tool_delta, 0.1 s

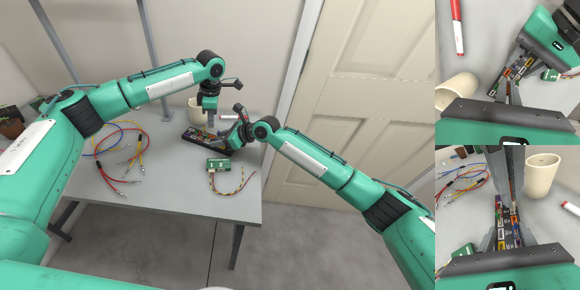R -4 496 528, -74 56 37, 45 0 90, 52. L -24 436 557, -1 100 0, -5 0 -100, 6. Camera 531, 0 71 71, 100 0 0

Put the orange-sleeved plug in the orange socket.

R492500505500498500500 L499498515500500538494
